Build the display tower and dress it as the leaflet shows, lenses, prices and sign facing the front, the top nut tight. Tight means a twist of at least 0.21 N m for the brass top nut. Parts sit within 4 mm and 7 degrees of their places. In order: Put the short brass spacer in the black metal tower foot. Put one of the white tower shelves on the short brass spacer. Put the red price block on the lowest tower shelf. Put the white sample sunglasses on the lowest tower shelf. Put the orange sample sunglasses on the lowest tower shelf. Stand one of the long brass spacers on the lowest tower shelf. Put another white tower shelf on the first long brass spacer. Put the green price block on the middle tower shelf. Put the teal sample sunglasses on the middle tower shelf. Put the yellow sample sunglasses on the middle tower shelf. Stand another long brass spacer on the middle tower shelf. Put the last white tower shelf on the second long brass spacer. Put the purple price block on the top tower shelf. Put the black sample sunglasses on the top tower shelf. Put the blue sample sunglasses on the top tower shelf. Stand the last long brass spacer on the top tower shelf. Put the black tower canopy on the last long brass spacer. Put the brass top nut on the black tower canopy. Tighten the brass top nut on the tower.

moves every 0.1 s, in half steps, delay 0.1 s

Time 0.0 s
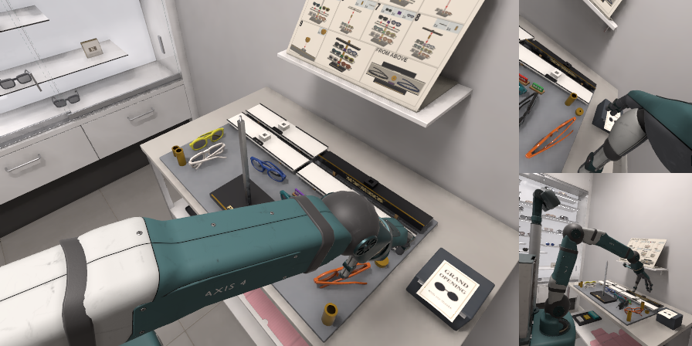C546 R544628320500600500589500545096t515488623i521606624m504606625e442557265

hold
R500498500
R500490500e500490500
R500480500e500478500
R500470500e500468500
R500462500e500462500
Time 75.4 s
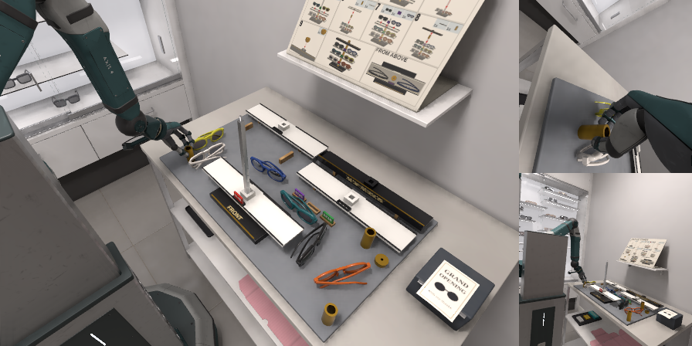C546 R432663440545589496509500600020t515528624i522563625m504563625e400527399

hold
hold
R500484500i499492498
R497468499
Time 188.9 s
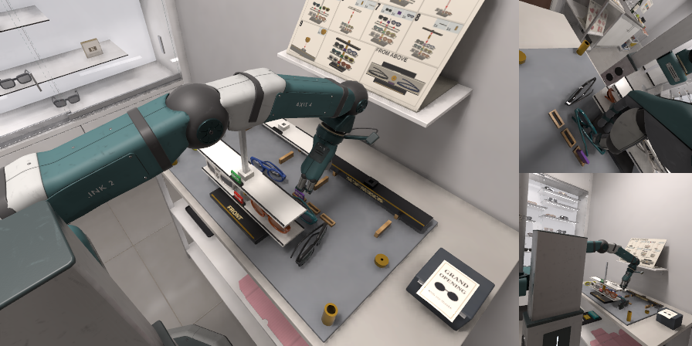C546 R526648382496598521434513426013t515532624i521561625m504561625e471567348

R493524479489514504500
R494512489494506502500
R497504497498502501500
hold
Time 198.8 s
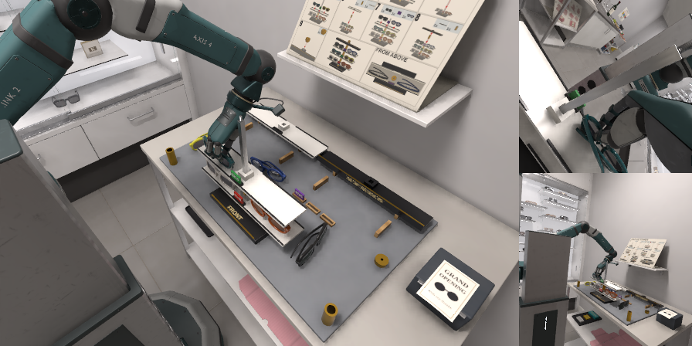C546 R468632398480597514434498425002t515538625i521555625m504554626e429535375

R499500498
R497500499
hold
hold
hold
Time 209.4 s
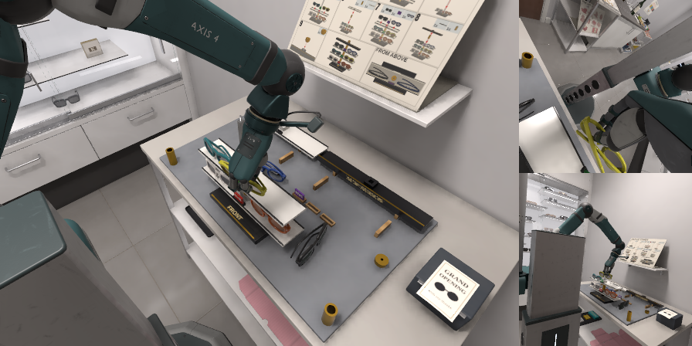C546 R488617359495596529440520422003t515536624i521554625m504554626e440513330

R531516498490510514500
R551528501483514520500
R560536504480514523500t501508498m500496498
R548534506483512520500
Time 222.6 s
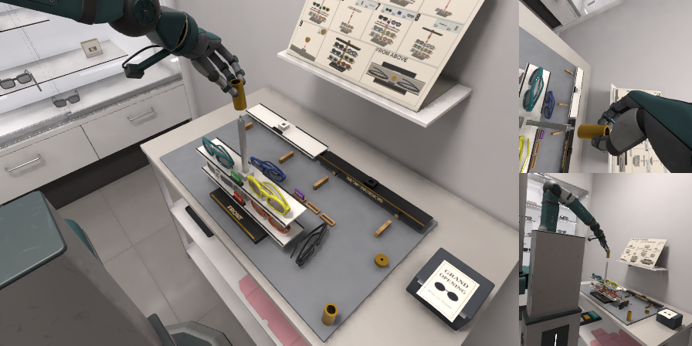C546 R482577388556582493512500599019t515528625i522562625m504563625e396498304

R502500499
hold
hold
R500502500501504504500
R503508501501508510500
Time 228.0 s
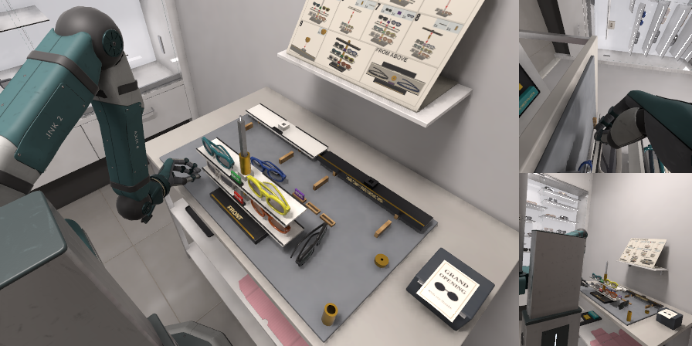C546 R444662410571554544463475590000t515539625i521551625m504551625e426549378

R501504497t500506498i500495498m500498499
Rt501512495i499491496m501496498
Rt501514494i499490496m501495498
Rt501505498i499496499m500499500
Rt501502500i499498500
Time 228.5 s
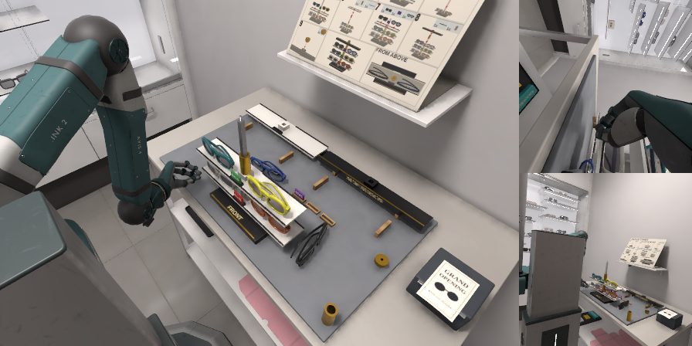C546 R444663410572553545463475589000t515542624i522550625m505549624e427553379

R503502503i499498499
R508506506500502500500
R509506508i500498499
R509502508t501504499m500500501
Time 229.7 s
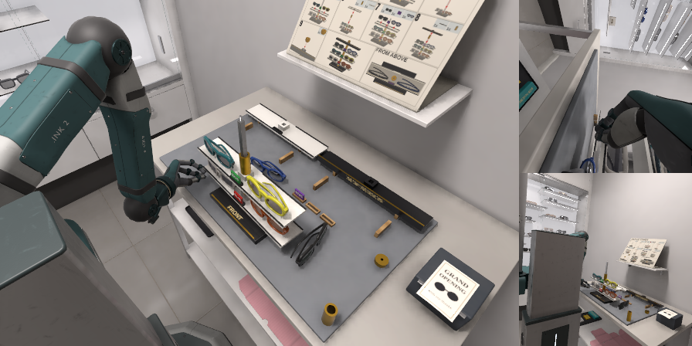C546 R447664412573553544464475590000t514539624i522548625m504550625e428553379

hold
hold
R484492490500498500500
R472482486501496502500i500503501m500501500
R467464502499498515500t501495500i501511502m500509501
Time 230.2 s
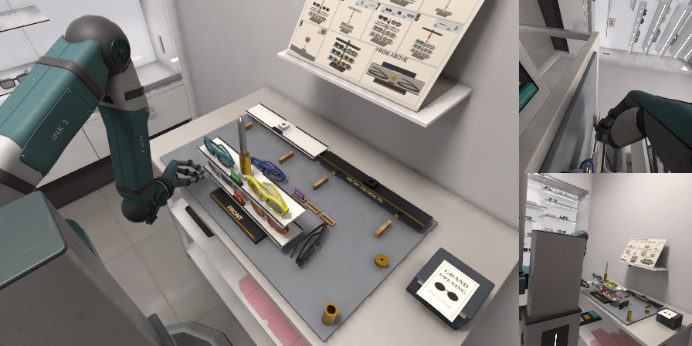C546 R445663411572553545463475589000t514539624i521548625m504549625e427553379

R473452528494502533500t500479501i503526503m499522502
R492450561489512552500t500468500i502536501m500532501
R512452591487524563500t500472500i499529499m500523500
R534458611485534570500t501484499i498517497m501516499
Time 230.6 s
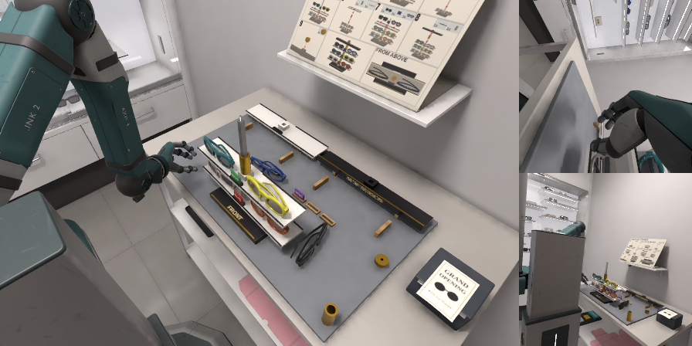C546 R441654420556573538476470592044t514517625i524577628m503575626e421536372

R552466616484542568500m500508499
R575478608487548563500i499501499
R590490597493550557500
R604502582503552547500t500501500
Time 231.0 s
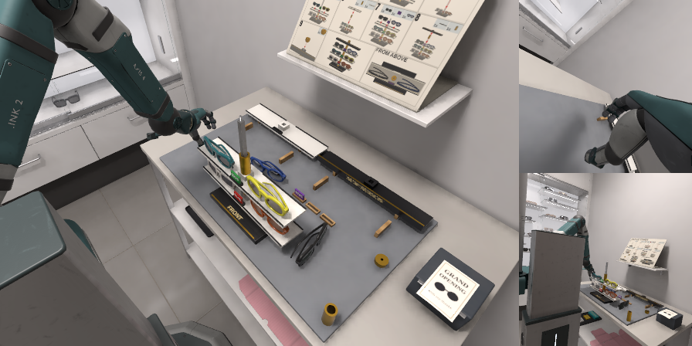C546 R453649442522596518520477595064t515507624i521587626m504586625e422527364

R615510570510550539500
R622516559515548533500
R624520552520546529500
R625522550523544524500
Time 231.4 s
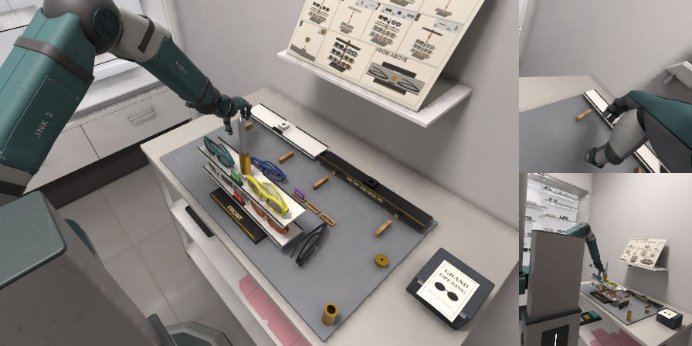C546 R477650458501598522559482578063t515508624i521586626m504586625e432538369

R622522547522540522500
R617522542521536520500
R605520538520532517500
R578516525516522510500
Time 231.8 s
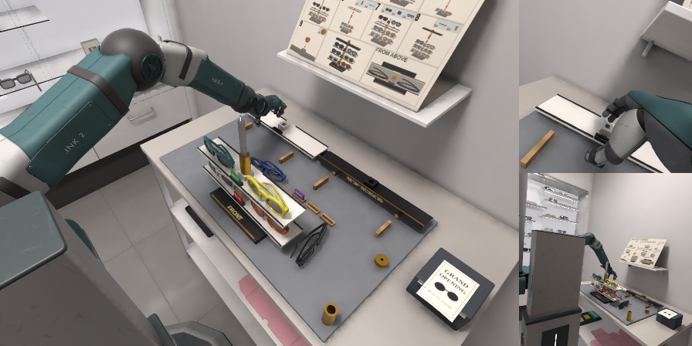C546 R502654469493593537582484555063t515508624i521586626m504586625e443556372

R550512513510514505500
R527508506
R513506500503502501500
R504504499502502499500
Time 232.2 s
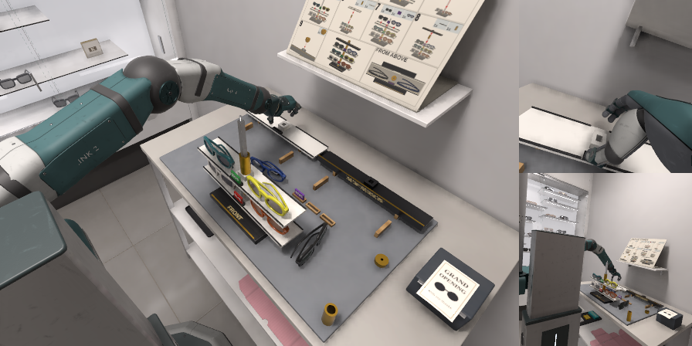C546 R511655472492590543587485547063t515508624i521586626m504586625e447567373

hold
hold
hold
R501510497
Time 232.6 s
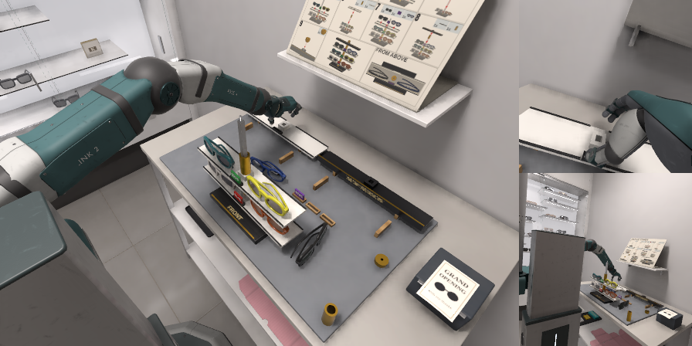C546 R512656472492589544587485546063t515508624i521586626m504586625e448568373

R501520497500502500500
R499528498
R499532498
R500530500500500500500
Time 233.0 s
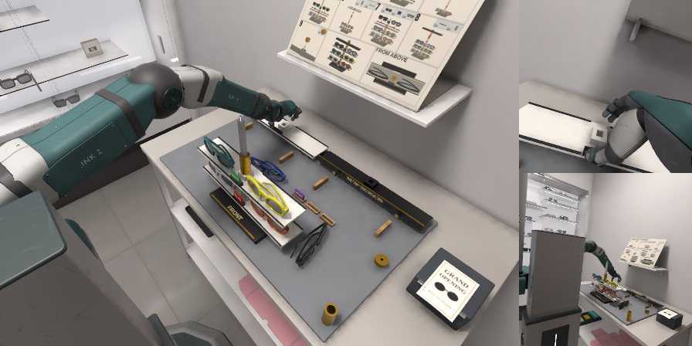C546 R512660472492589544588485546063t515508624i521586626m504586625e448570373

R500524500
R500520500
R500512500
hold
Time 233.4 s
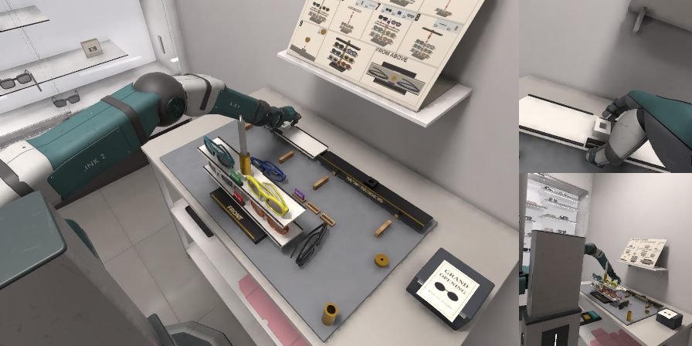C546 R512665472492589544588485546063t515508624i521586626m504586625e448575373

hold
hold
Rt500506500i500496500m500495500
hold
Ri500496500
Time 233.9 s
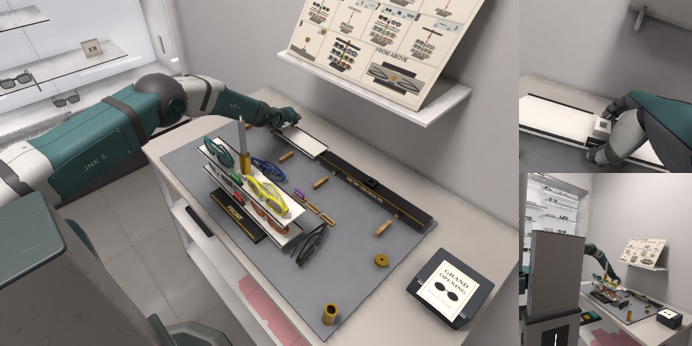C546 R512665472492589544588485546059t515510624i521584626m504585625e448576373

Rt500499500i500495500m500495500
Rt500499500m500495500
Ri500495500m500495500
Ri500495500m500495500
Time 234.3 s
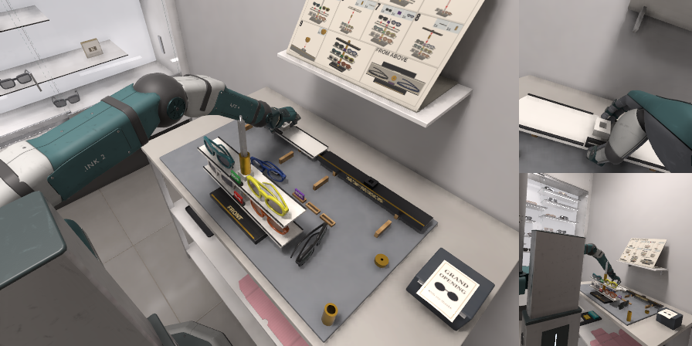C546 R512665472493589544588485546054t515510624i521579626m504581625e448575373

Ri500494500m500499500
Rt500504500i500498500m500499500
Rt501513499i500495499m500497499
Rt501520498i500490498m500495499
Rt501521497i500488497m500493498
Rt502522497i499486497m500492499
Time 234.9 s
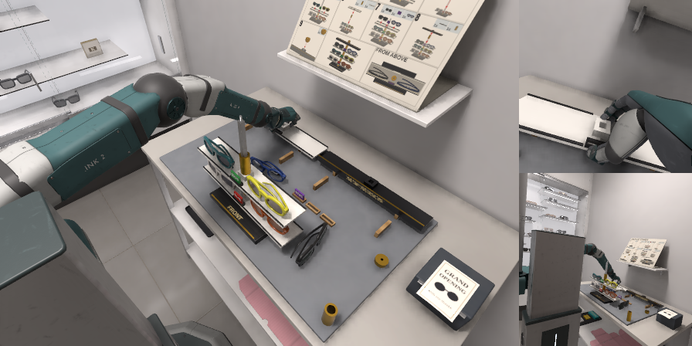C546 R512665472492589544588485546049t515513624i521575625m504579625e448575373

hold
Rm500492499
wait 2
R500484500
R497462499
R494438494
R486426483
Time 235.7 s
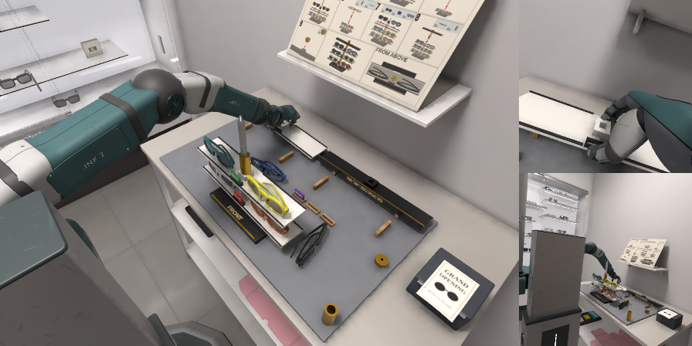C546 R511662472492589544588485546049t515512624i521575625m504578625e448572373

R475420468
R465416457
R458414448
R455418445
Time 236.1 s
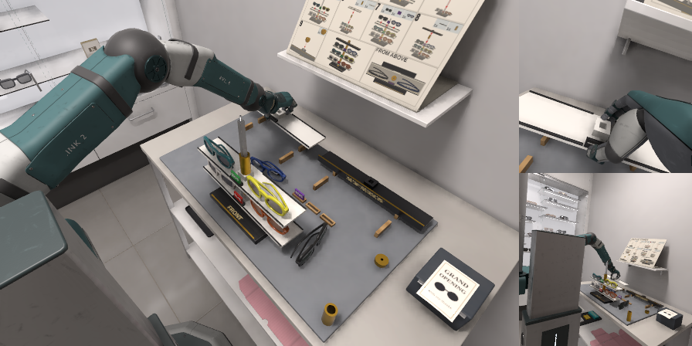C546 R507646465492589545588485545049t515512624i521575625m504578625e445552369

R453420444498498501500
R453422444
R453422444
R453422444
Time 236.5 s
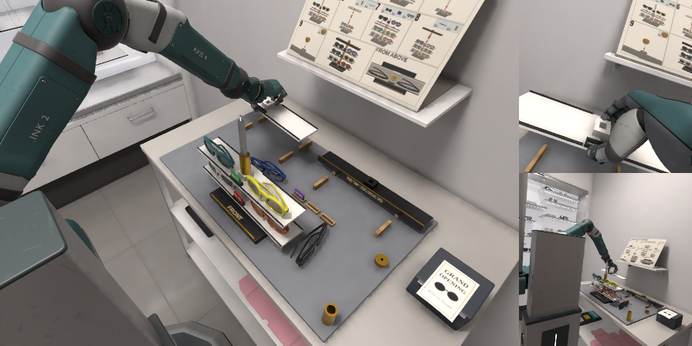C546 R497629453492589545587484546049t515512624i521575625m504578625e438531359

R451420444498498501500
R451420444
R453420446
R453420446
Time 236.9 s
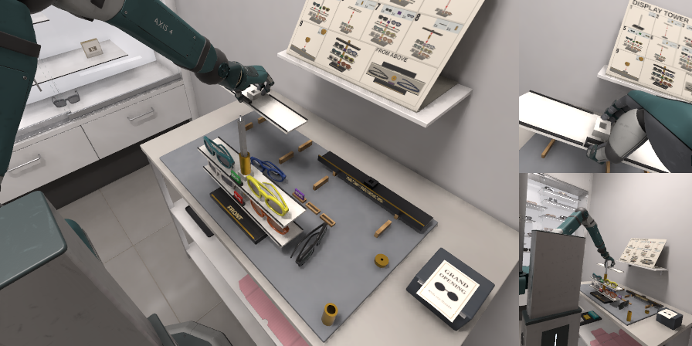C546 R487612441492589544587484547049t515512624i520575625m504578625e428515347

R453420444498498501500
R452422442
R451426438t500522497i500487498
R448436435499500503500
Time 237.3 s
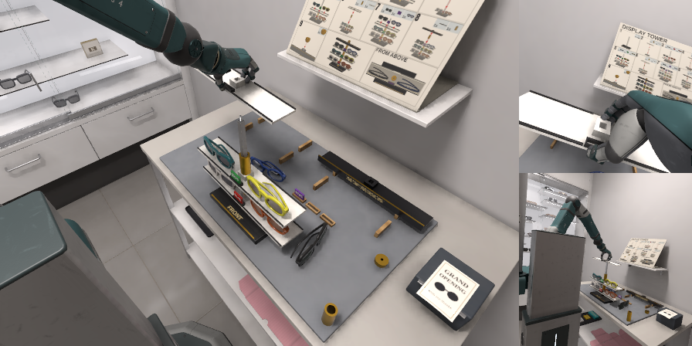C546 R477596429492589544587485547049t515512624i520575625m504578625e416504331

R444454432
R446470429
R456484443
R471494461
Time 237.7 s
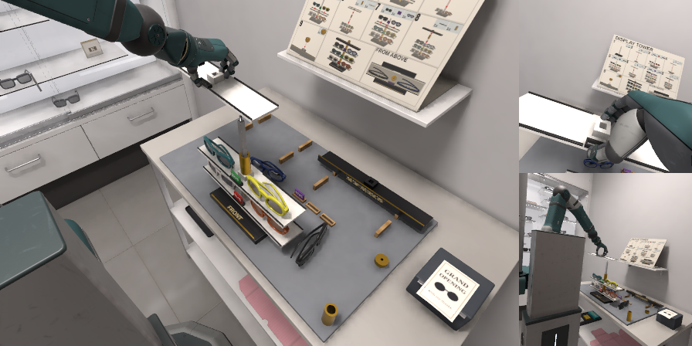C546 R465585414491589544587485547049t514512624i521575625m504578625e403498313

R486498482
hold
R498500501
hold
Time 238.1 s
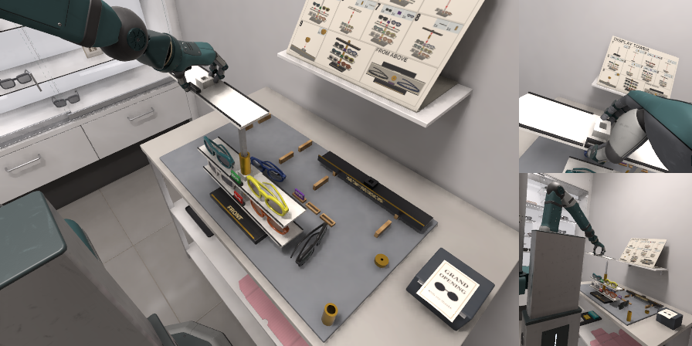C546 R461585409491590544587486547049t514512624i521575625m504578625e399498307

B499500500
B491500500
B476500500
B461500500
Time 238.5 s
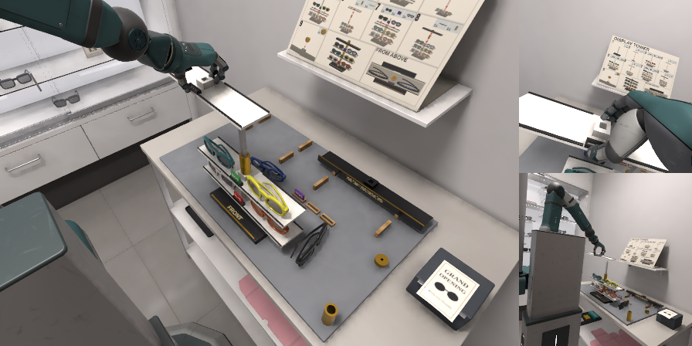C546 R462585408491590543587486548049t514512624i521575625m504578625e400498307

B451500501
B449500501
B453500501
B463500500
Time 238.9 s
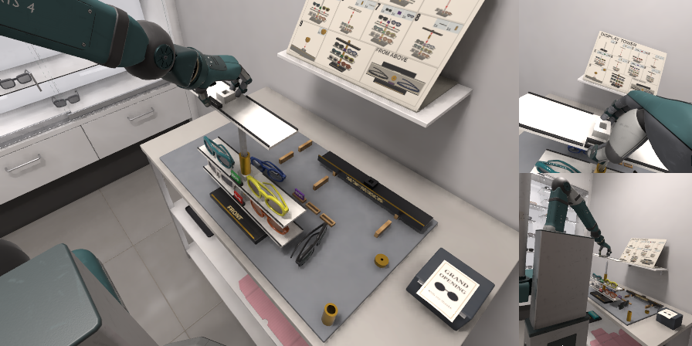C546 R476585391490590543587486548049t514512624i521575625m504578625e413498292

B477500500
hold
Rt502522497
hold
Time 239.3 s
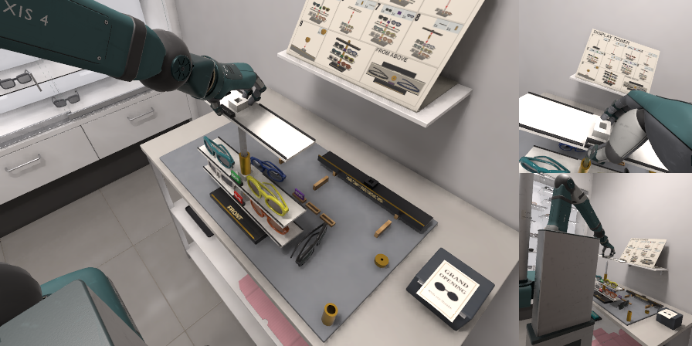C546 R481585385490590544587486548049t514512624i521575625m504578625e420498284

hold
hold
hold
hold
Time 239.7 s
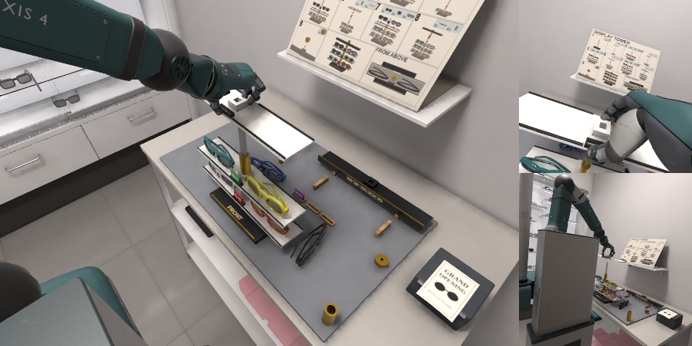C546 R481585385490590543587486548049t515512624i521575625m504578625e420498284

hold
hold
hold
hold
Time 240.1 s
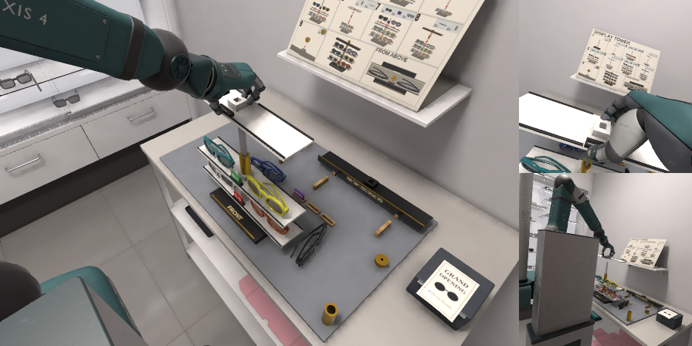C546 R481585385490590543587486548049t515512624i521575625m504578625e420498284

hold
R503506503497498499500
R505514509495496497500
R502522508
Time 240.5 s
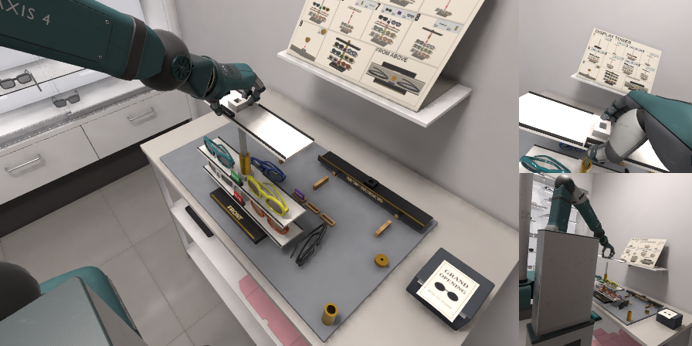C546 R482586386490590542586486549049t515512624i521575625m504578625e420498285

R501526504
R499526498
R499526498
R500524500
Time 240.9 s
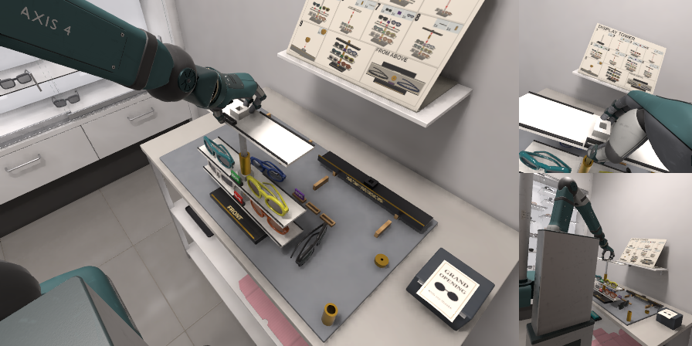C546 R482592386491591541586486550049t515512624i521575625m504578625e423498288

R500520500
R500512500
hold
hold
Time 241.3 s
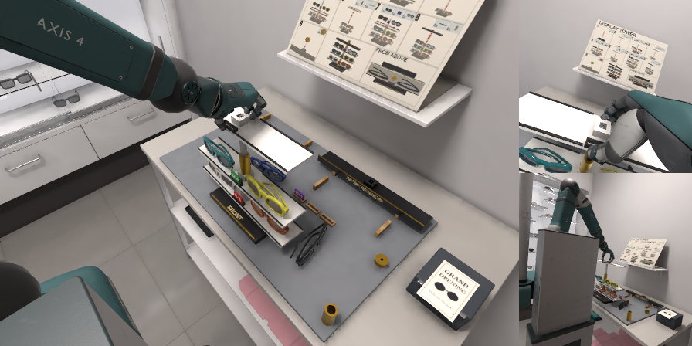C546 R482596387490591541586486550049t515512625i521575626m504578625e424499291

hold
R498532501
R498568501
R501584502
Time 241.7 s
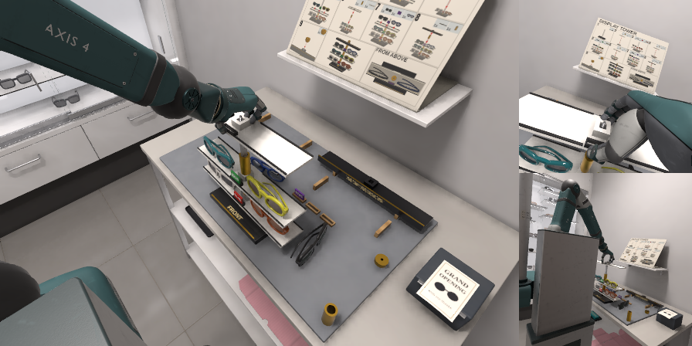C546 R482600386491591541586486550049t515513625i521575626m504578625e426499293

R500580500
R497560499500500500500
R500540500
R500524500
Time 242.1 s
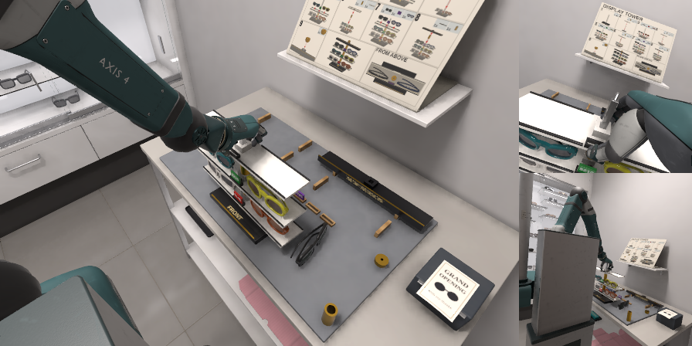C546 R482615387490591541586487550049t515512625i521575626m504577625e433502304

R498516501
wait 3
R500502500t501511499i500494499m500497500
Rt500499500i500499500m500499500
Rt500498500i500502500m500502500
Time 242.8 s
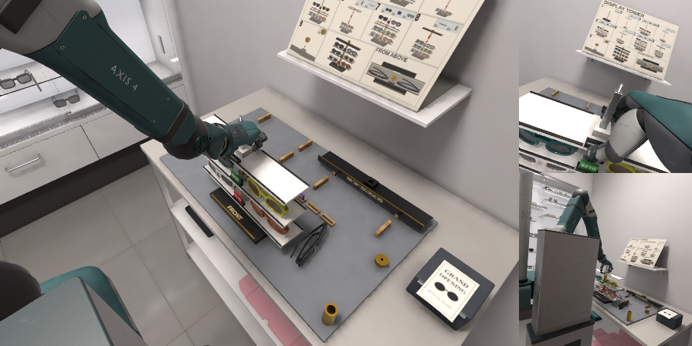C546 R482618386491591541586486550050t515511625i521576626m504578625e435504307

Rt500496500i500504500m500504500
Rt500495500i500511500m500508500
R498500501m500508500
Rt500499500i500505500m500508500
Rt500502500m500503500
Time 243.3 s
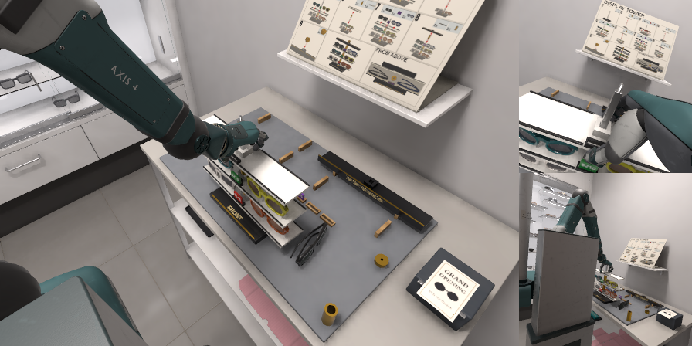C546 R482618386490591541586486550063t515506625i521585626m504584625e435504307

R501492497m500499500
R504476492500502500500
R512468484500504500500
R518470471500508500500
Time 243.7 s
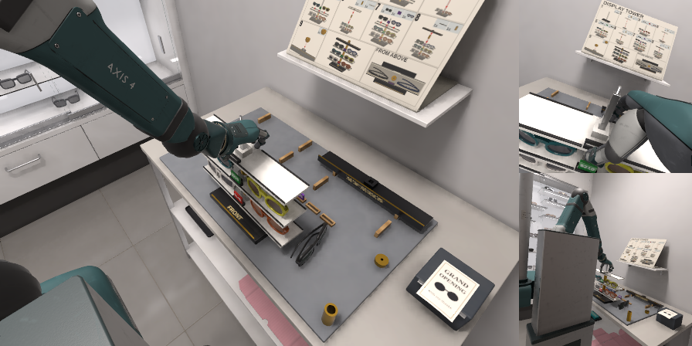C546 R482616386491591541586486549063t515508625i521585626m504586625e434503305

R522476465500510500500
R521482468500508500500
R516488478500506500500
hold
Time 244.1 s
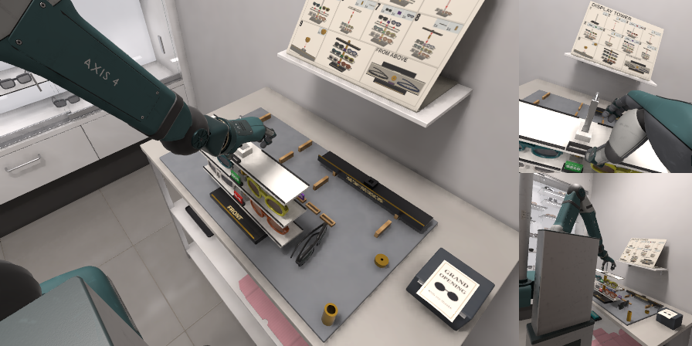C546 R486611380493590542589486544063t515508625i521585626m504586625e431501298

R503500497
hold
hold
hold
hold
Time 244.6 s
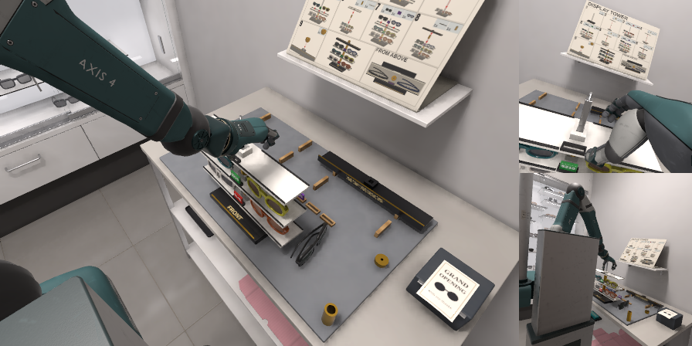C546 R487610378494591542589486543063t515508625i521585626m504586625e431500297

Rt500498500i499503500m500494499
Rt500492500i498510500m500479490
Rt500485500i496514500m501465472
Rt500483498i495515498m502466457
Rt501488498i497510498m503480465
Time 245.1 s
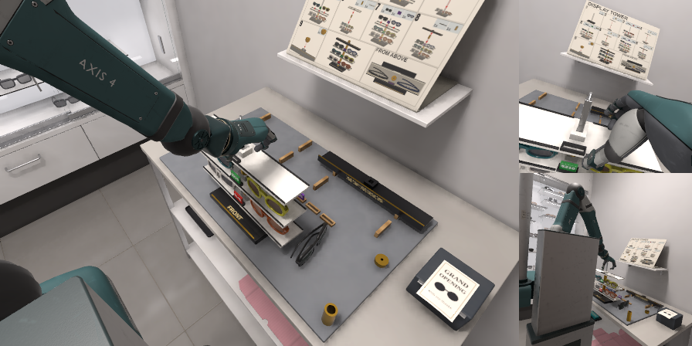C546 R487610378494591542589486543065t515497625i518598626m504556606e431500297

hold
Rt500497499m500498493
Rm500499494
R503500503498500501500t500510501i500495501m500500496
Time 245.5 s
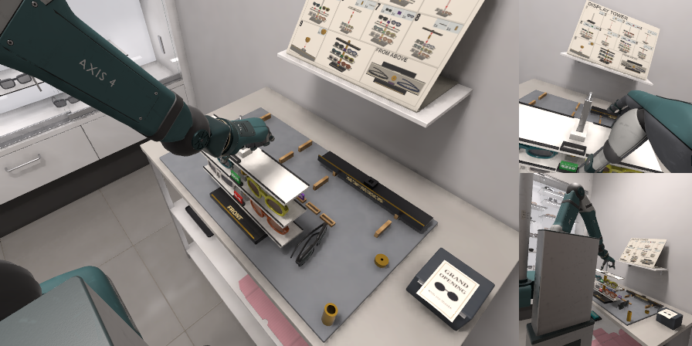C546 R487610378494591542589486543071t515488623i516605624m506543578e431500297

R519500513492500502500t500517502i500489502
R540502525485498505500t500516501i500487501
R568506541475496508500t500513500i500487500
R591510555466494513500t500512500i500489500
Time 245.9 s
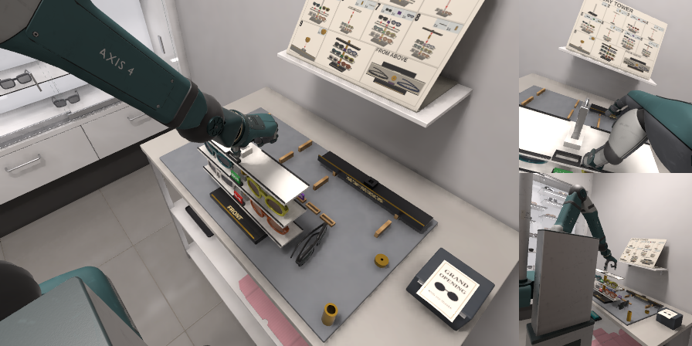C546 R493611382490593534589493545049t515504625i516593626m506544575e433501300

R601524560463492516500t500514500i500488500
R603544557463490516500t500513500i500488500
R582574541468486512500t500510500i500489500
R560600523473484509500t500508500i500488500
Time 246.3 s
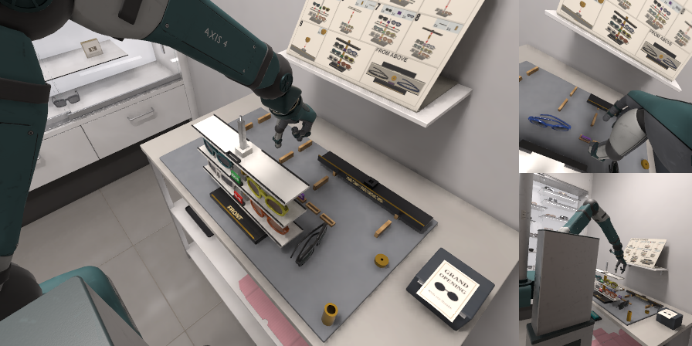C546 R513618393477597507585516550026t515519624i516578626m506544575e450512316

R541616510481484506500t500508500i500488500
R528624503485484505500t500500499i500498500
R521618500487486504500t500508498i500492498m500500498
R516604499489488504500t500503500i500496500m500500499
